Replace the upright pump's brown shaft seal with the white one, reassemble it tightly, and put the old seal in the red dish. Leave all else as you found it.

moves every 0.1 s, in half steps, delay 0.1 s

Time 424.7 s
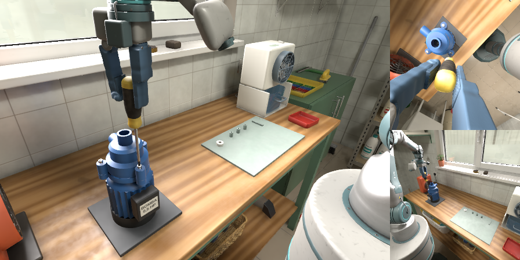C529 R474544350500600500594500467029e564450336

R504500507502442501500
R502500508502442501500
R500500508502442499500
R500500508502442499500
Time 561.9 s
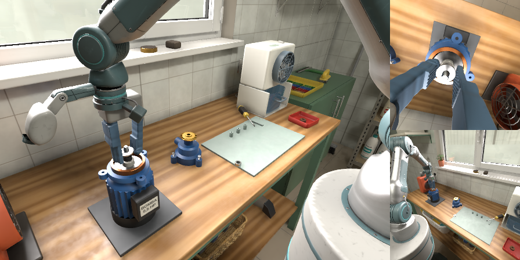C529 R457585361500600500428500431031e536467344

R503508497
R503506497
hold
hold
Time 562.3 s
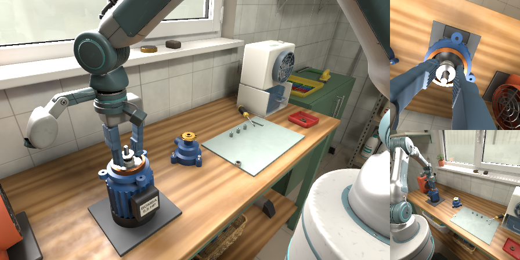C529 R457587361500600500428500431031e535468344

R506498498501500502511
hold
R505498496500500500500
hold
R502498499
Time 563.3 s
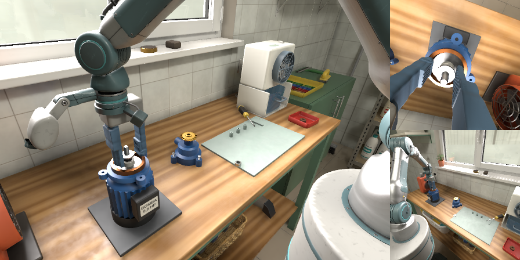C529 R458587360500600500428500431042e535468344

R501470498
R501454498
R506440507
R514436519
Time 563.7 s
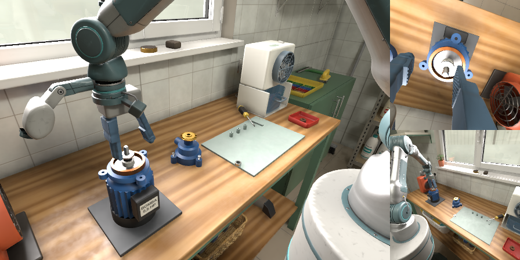C529 R457580360500600500428500431072e537466344

R524448539
R535464561
R545484581
R553498595
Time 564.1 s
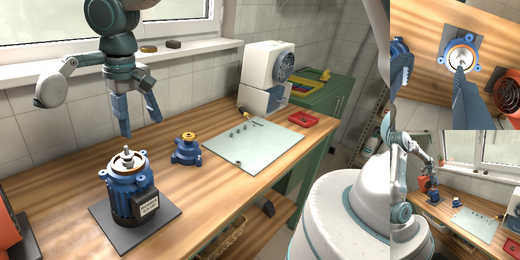C529 R462571370500600500428500431072e543462346

R555508601
R554512599
R554518597
R554524597
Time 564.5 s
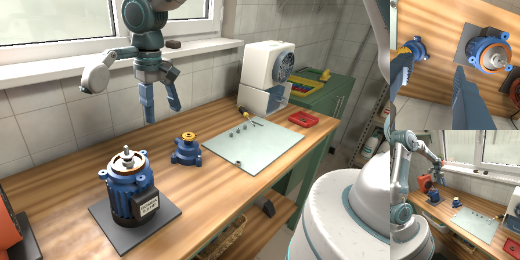C529 R474574393500600499428499431072e548461356

R553534595
R550542592
R546554585
R541562575
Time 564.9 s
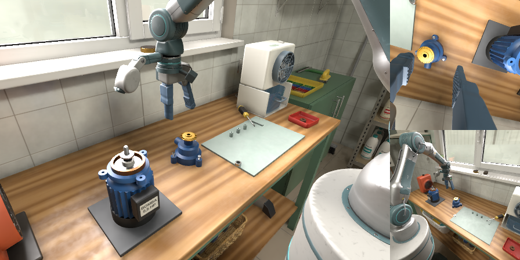C529 R483581411500600499428499431072e549463364

R534568559
R525564543
R516548525
R510530512
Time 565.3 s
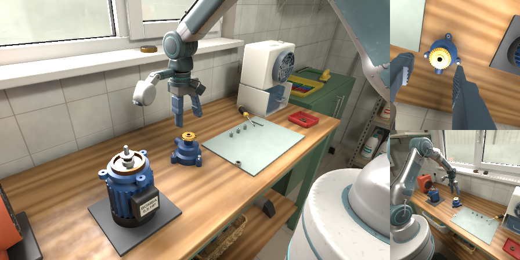C529 R489595422500600499428499431072e547470374

R505514503
hold
hold
hold
R504504499
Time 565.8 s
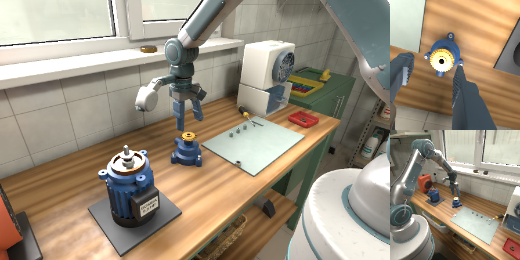C529 R490599423500600500428500431072e546472376

R504512499
R506528498
R506540498
R504548499
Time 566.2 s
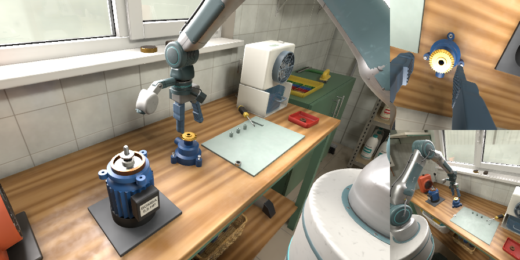C529 R490602423500600500428500431072e545473377

R502546499
R502538501
R504526501
R504514501
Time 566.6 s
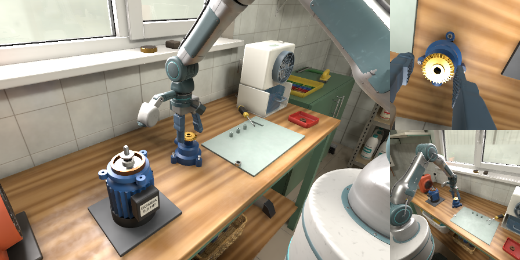C529 R490612423500600500428500431072e541478380

R504506499
hold
hold
hold
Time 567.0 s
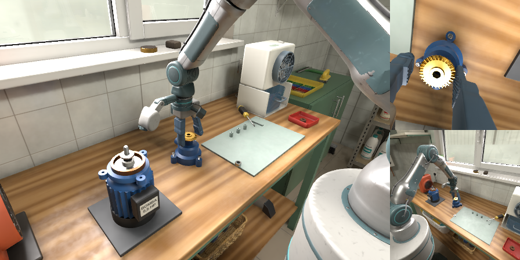C529 R490614424500600500428500431072e541480381

R501496498502500499460
R503496497502500499460
R504498499500500500460
hold
R502498499500500500460
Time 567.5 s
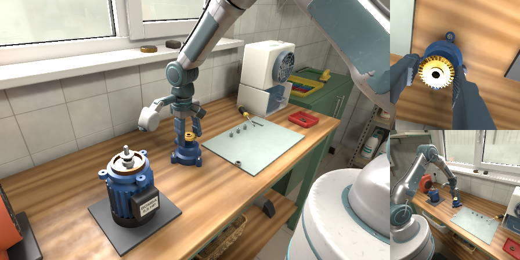C529 R490614424500600500428500431058e541479381

R501498498500500500490
R501498498500500500490
R502498499500500500490
hold
hold
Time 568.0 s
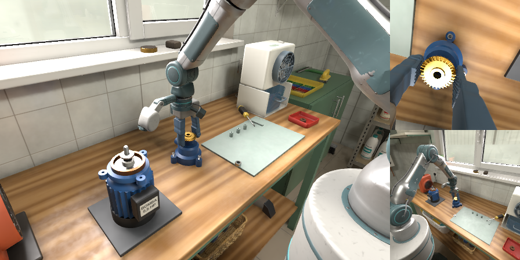C529 R490614424500600500428500431058e540480381

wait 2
R504494499
R504486499
R501468498
R500450494
R495428485
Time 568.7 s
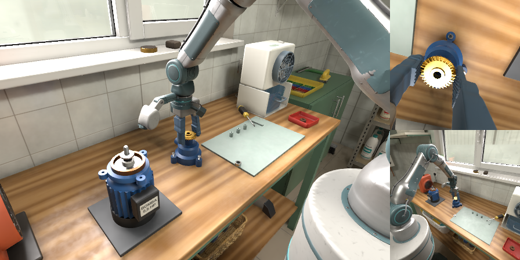C529 R490612424500600500428500431058e541478380

R491412476
R482404461
R475408449
R468416434
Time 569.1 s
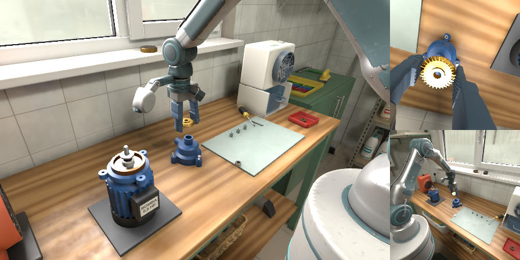C529 R487593417500600500428500431058e547467370

R463424425
R459432418
R456442413
R453454410
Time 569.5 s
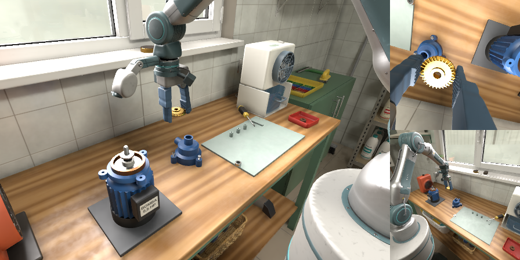C529 R480580404500600501428501431058e548463362

R451462406
R450470402
R450476400
R450484400
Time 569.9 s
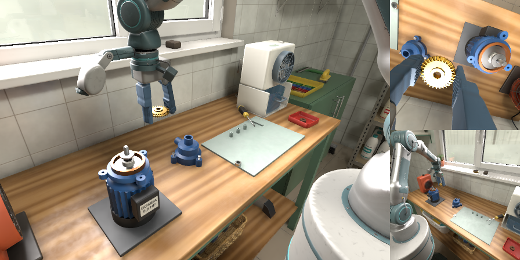C529 R469572385501600501428501431058e547461352

R450488402499500502500
R458498414
R467506430
R478518454
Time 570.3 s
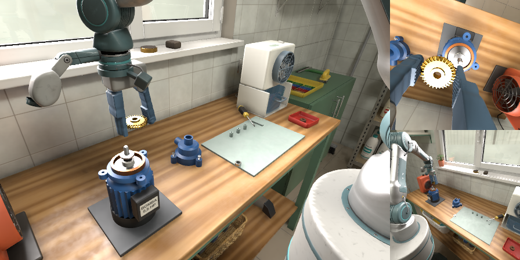C529 R459570365500600501427501431058e542462344

R488524472
R497528488
R501526496
R502520499
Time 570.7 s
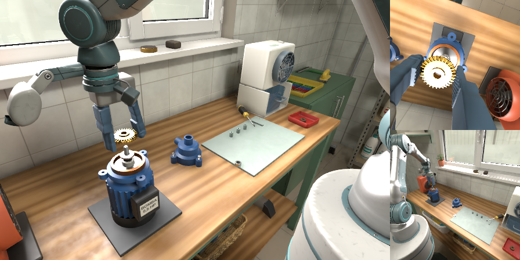C529 R455575358500600500428500431058e538465342

R504512499
hold
R504498499
hold
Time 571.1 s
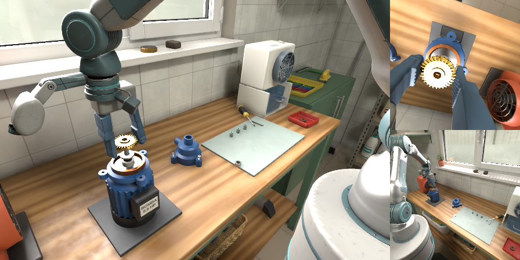C529 R455579358500600500428500431058e537466342

hold
R504498499
R504502499
R504506499
R504506499
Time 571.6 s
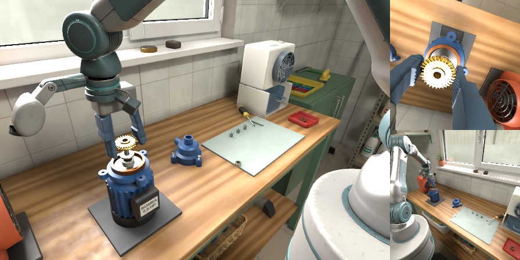C529 R455580358500600500428500431058e537466343

R504506499
R504506499
R502508499
R504508499
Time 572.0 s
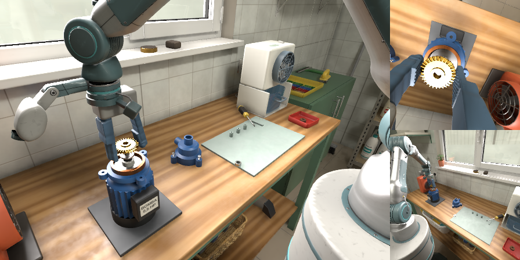C529 R455582358500600500428500431058e536467343

R504506499
R504506499
R504508499
R504508499
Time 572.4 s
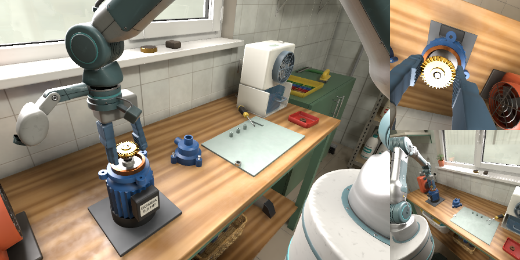C529 R455584358500600500428500431058e535468343

R504506499
R502506499
R502506499
hold
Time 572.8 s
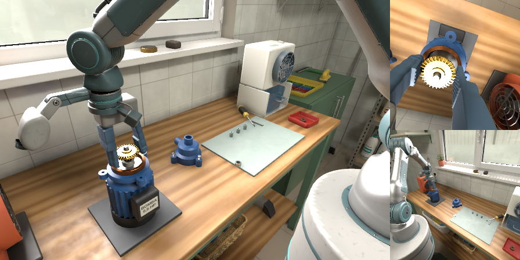C529 R455586358500600500428500431058e534468343

hold
R502496499
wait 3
R504498499500500500510
R504498499500500500508
hold
hold
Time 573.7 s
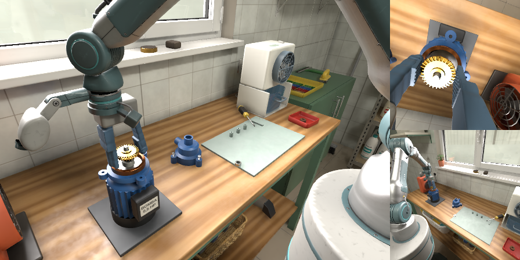C529 R455586358500600500427500431064e534468343

hold
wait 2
R503494497
R503488497
R501474498
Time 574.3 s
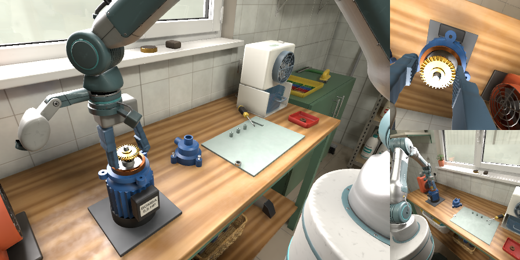C529 R455586358500600500427500431066e534468343

R502458499
R509444502
R519438507499500502500
R538446522
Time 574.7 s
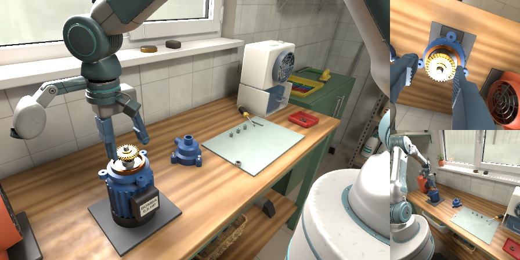C529 R455579358500600500428500431066e537466342

R554462536497500503500
R572484546495500504500
R585496554493500506500
R590502559493500506500
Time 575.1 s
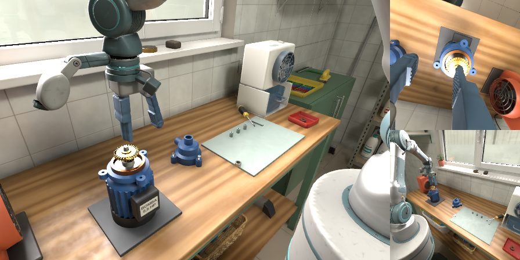C529 R468571367497600497428496431066e551457346

R593502560493500506500
R592508558495500504500
R590512559497500503500
R590518559
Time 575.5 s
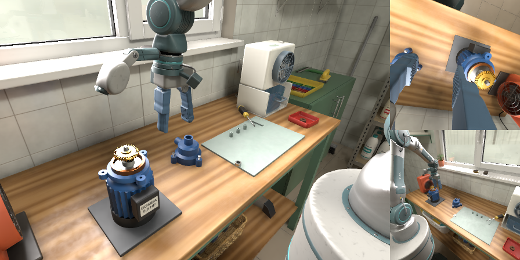C529 R484572378492599493428489432066e560453349

R590522559
R590526557
R588530558
R586538558
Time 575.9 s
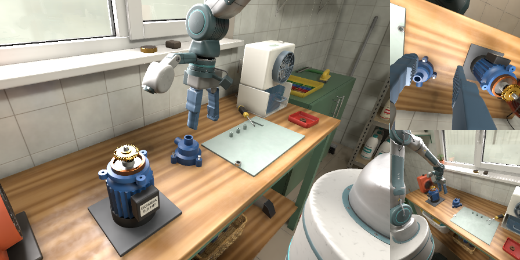C529 R502577390491599491428487432066e567451353

R583544557
R580552553
R577558550
R572566546
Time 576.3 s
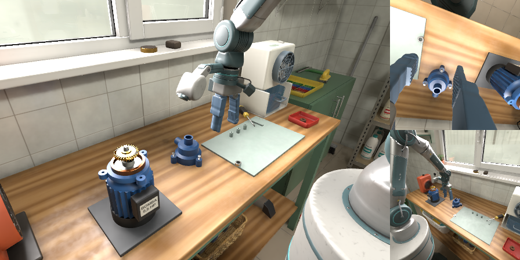C529 R519587402491599491428487432066e570453361

R567572543
R557580539
R549586533
R538584522
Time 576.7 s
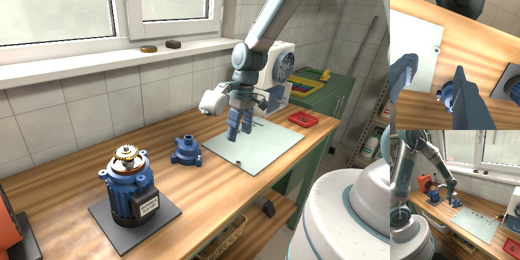C529 R532602411491599491428487432066e569458373

R527574515
R514554506
R507534502
R502514499
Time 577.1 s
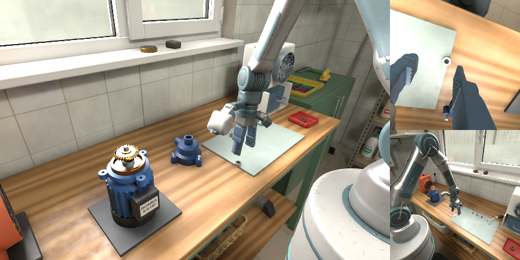C529 R538617415491599492428488432066e566467385

hold
hold
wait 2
R499500498
hold
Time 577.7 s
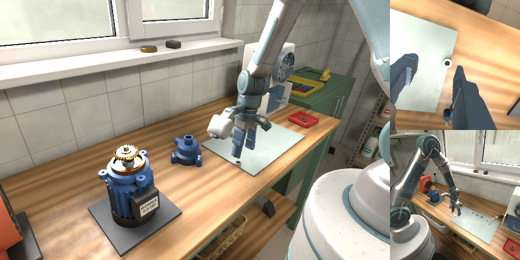C529 R538619415492599492428488432066e565468387

hold
hold
R502504499500500500462
R502514499
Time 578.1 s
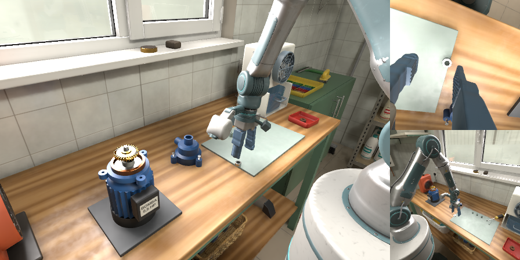C529 R538620415492599492428488432066e565468387

R504526499
R504534499
R504536499
R502530499
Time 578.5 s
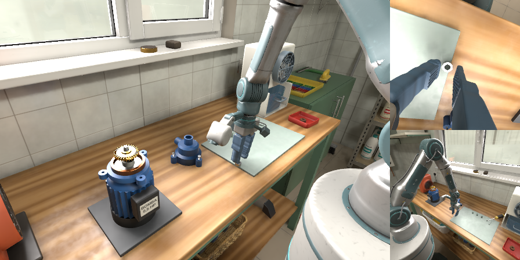C529 R538627415492599492428488432028e562473392

R502522499
R502514499
R502508499
hold
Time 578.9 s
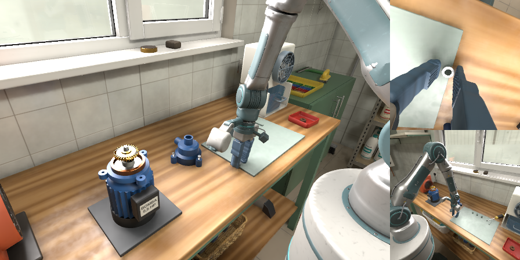C529 R539631416492599492428489432028e561476394

hold
R502502499499500502472
hold
hold
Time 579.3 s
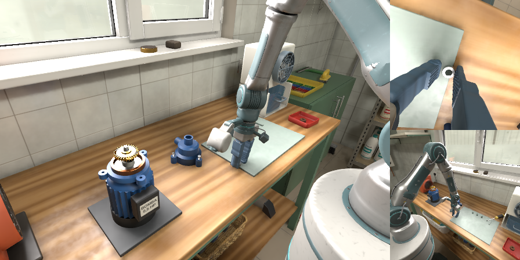C529 R539631416491599492428488432022e561476394

R499500498
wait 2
R499496498
R499488498
R501470496
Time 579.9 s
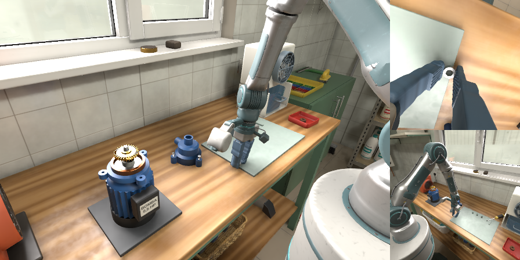C529 R539631416491599492428488432022e561476394

R501450496
R494428493
R488412489498500501500
R477402480
